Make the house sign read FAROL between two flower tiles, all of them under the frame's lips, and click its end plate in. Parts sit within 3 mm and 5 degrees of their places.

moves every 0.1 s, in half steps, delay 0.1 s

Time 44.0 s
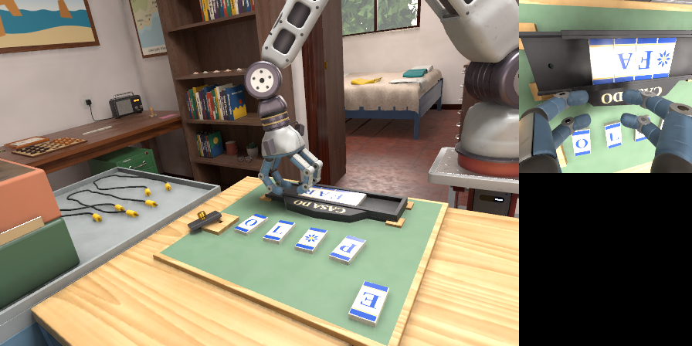C521 R507577416517598487578479441042t518471631i518529631m482529630r482471631e562448427

R417504415494504494500
R419506414495504496500
R425512420497504495500
R433516429497504495500
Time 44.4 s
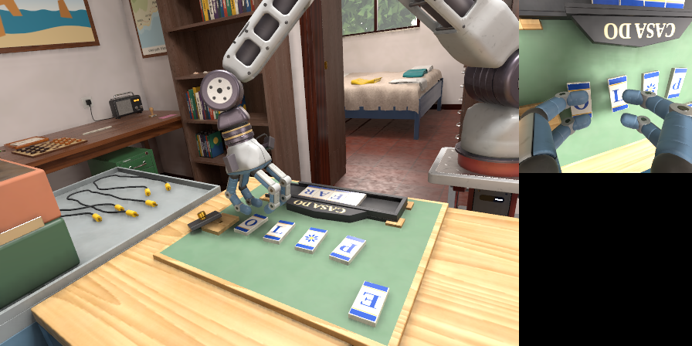C521 R487578395521596483575473440042t518471631i518529631m482529630r482471631e548463416

R449516447
R468512468
R485510484
R495508496
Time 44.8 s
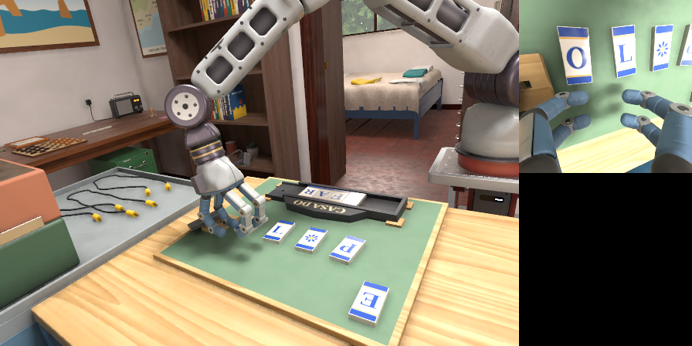C521 R478581385523596482574471439042t518471631i518529631m482529630r482471631e543471412

hold
hold
R500500500
hold
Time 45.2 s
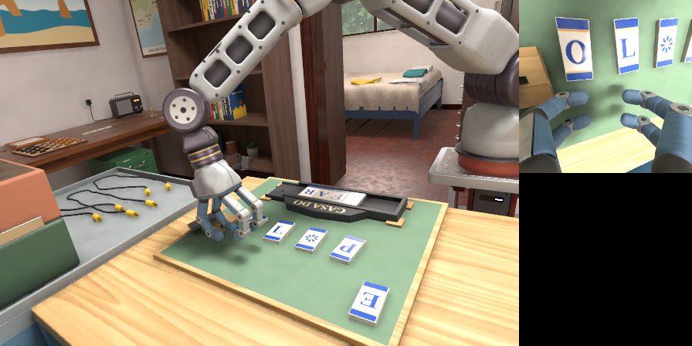C521 R477582385523596482574471439042t518471631i518529631m482529630r482471631e542472412

hold
R501502502
R503504501
R503510501
R503518501
R501518502499500498500
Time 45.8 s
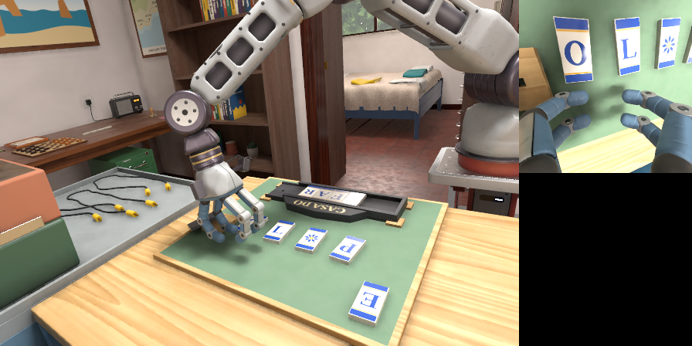C521 R478584385523596482574471439042t518471631i518529631m482529630r482471631e542473412

R501514502
R502506503
R507502507
R514500517
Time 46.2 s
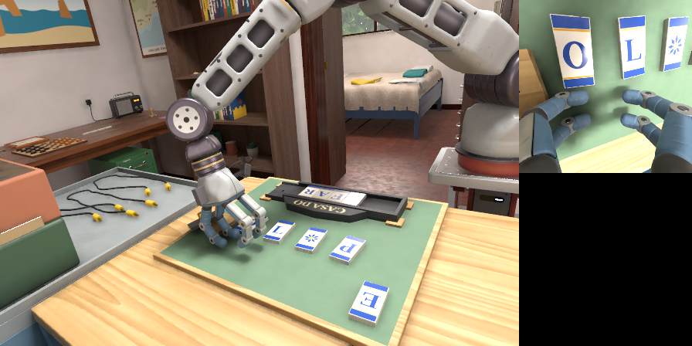C521 R478586385523595481574470439042t518471631i518529631m482529630r482471631e541474412

R522500526
R524498530
R524500530
R517500522
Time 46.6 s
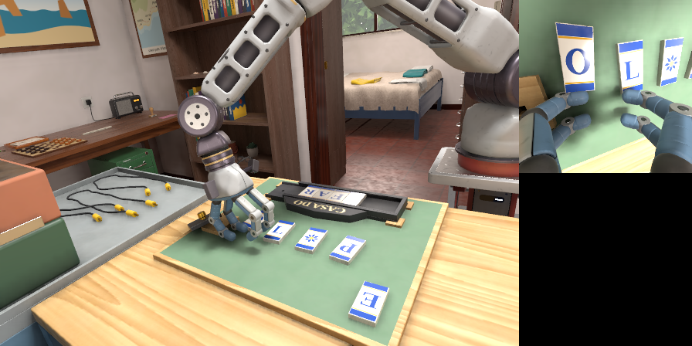C521 R483586391523595481574470439042t518471631i518529631m482529630r482471631e543470415

R510500512
hold
hold
hold
R500496500501500502500
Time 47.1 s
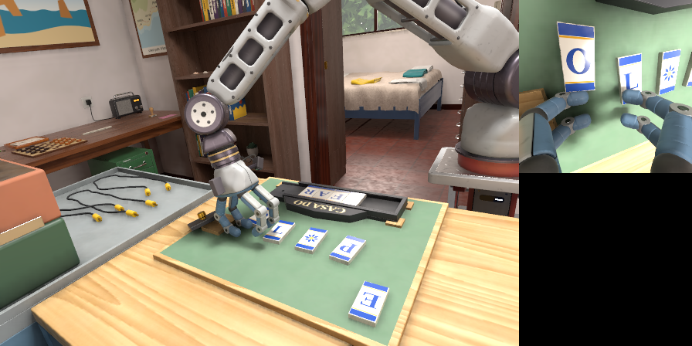C521 R485586393523595481574470439042t518471631i518529631m482529630r482471631e544468417

R500492500502500503500
R501486502505500508500
R504484507510502512500
R510486527514504515500
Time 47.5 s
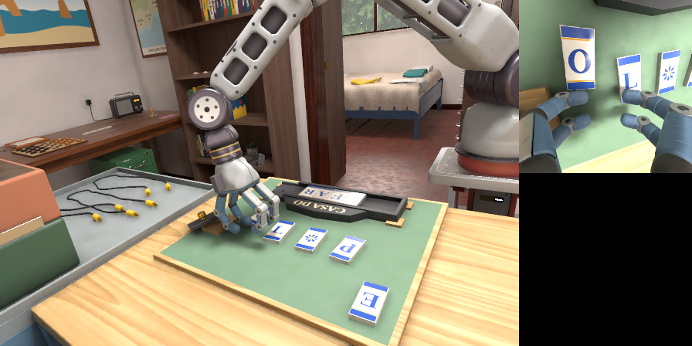C521 R485584394519597484575475438042t518471631i518529631m482529630r482471631e546466416

R514492548515506516500
R518498562516506518500
R518502562515506516500
R512502545511504514500
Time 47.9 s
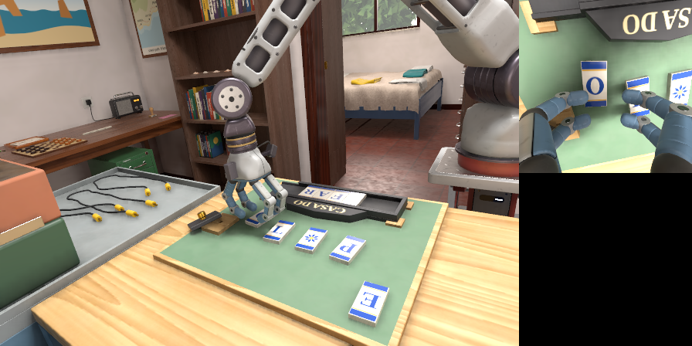C521 R488583406505600496574494433042t518471631i518529631m482529630r482471631e554456419

R506502525508502509500
R504504509505502504500
R502506503
hold
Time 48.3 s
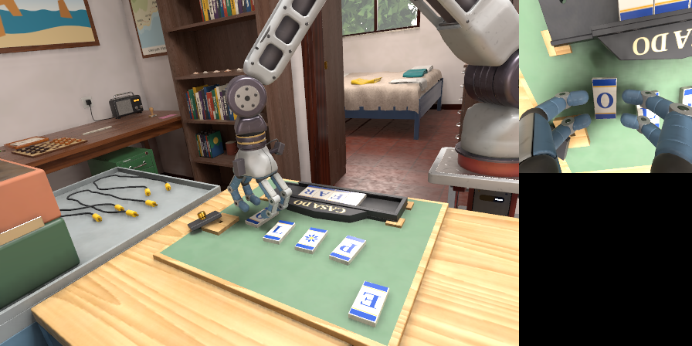C521 R489583410500600500573500432042t518471631i518529631m482529630r482471631e556454420

hold
hold
R500506500
R498512501
R498518501
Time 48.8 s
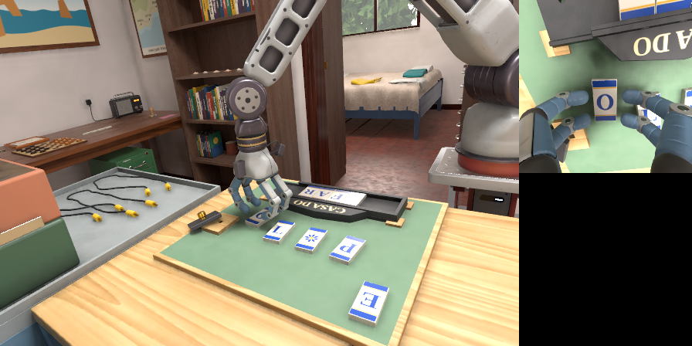C521 R489584410500600500573500432042t518471631i518529631m482529630r482471631e555455419

R498520501t500502500i500498500m500498500r500502500
R500520500t500505500i500495500m500495500r500505500
R500514500t500505500i500495500r500505500
R500508500i500495500m500495500r500505500
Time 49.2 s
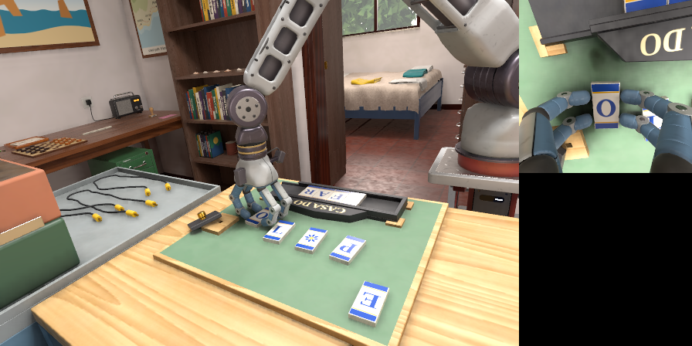C521 R489588410500600500573499432036t518474631i518526631m482526630r482474631e553457419

Rt500499500i500495500m500501500r500501500
Rt500499499i500496499m500497499r500504499
Rt500503497i500491496m500491496r500509496
Rt500508496i500487494m500485494r500515494
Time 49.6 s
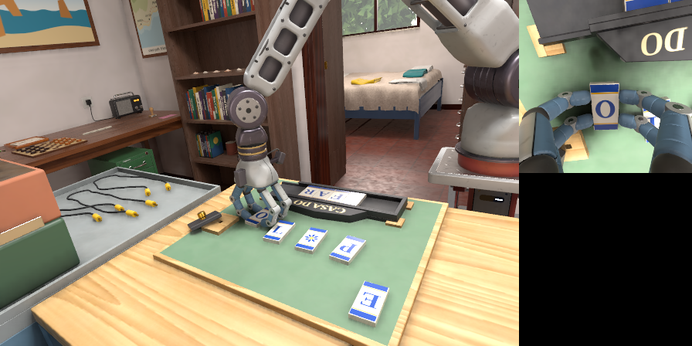C521 R489589410500600500573500431034t518474630i518524630m482524630r482475630e553457419

Rt500508497i500487494m500486494r500515494
R500500500i500488495
R502492499
R502480499
R501466502
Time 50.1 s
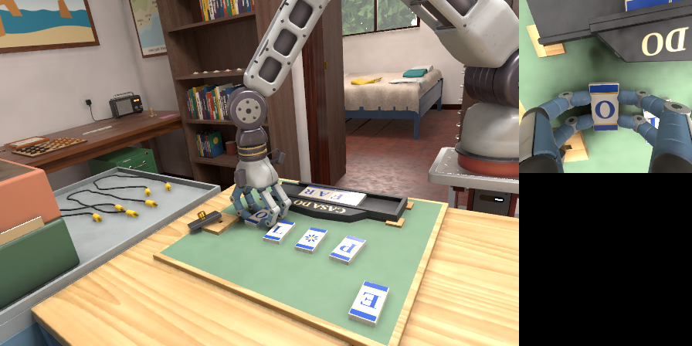C521 R489588410500600500573500432031t518476630i518522629m482523629r482476630e554456419

R503458508500498500500
R512458526500496500500
R522464545500494500500
R533480569500492500500
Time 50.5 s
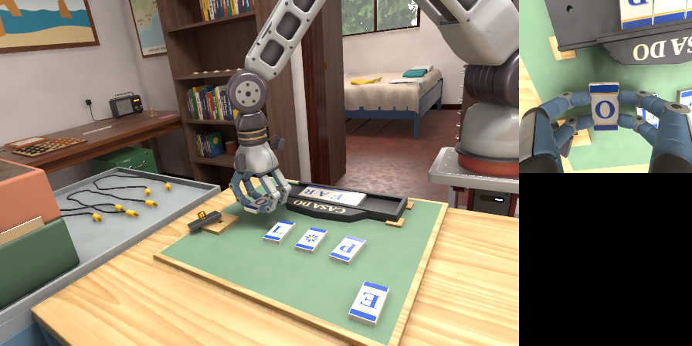C521 R490580412500600500574500433031t518476630i518522629m482523629r482476630e558452421

R542496587500490500500
R545508592502488499500
R541512583502488499500
R530516562500492500500
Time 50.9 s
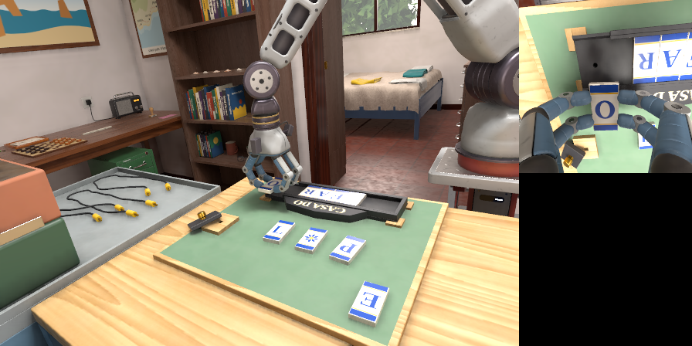C521 R499578430500600500579500438031t518476630i518522629m482523629r482476630e563447430

R519514540500496500500
R510510520
R503506505502498499500
hold
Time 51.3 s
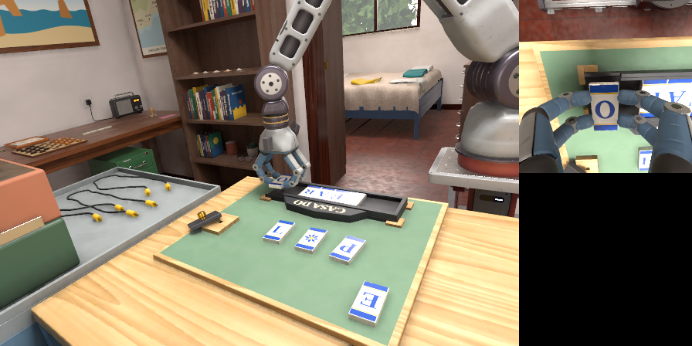C521 R503581439500600500581499442031t518476630i518522629m482523629r482476630e564446435

hold
hold
R500506500
R502512499
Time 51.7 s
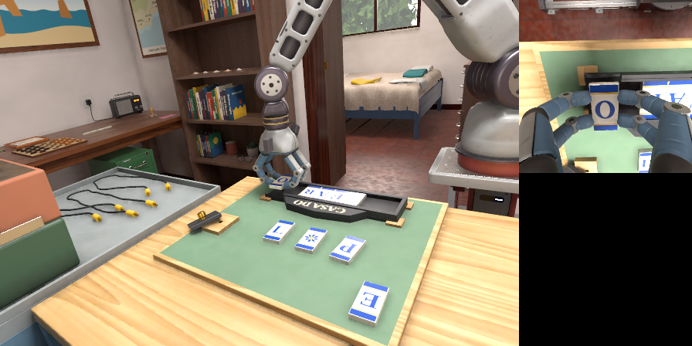C521 R503582439501600500582500442031t518476630i518522629m482523629r482476630e563447435

R502518499
R500520500t500505498i500491497m500490496r500511496
R500520500t500502499i500497499m500496499r500504499
R500514500t500499500i500500501m500500501r500501500
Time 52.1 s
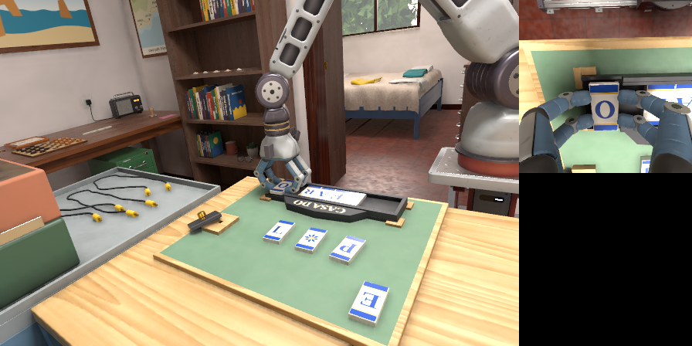C521 R504586439501600500582499442031t518476630i518523630m482523630r482476630e561448435

Ri500501500m500501500r500499500
Rt500499500
R500500500t500499500i500501500m500501500r500499500
Rt500497500i500503500m500503500r500497500
Rt500496500i500504500m500503500r500496500
